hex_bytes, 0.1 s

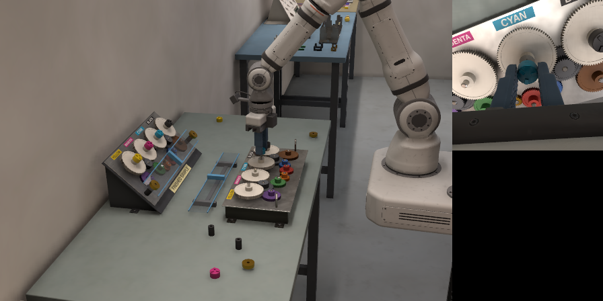R 81 713 1606, 0 100 0, 48 -1 88, 22. Base. Camera 823, -1 41 91, 100 3 0

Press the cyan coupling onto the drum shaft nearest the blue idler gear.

7FE7FC807800800800FFF800800800
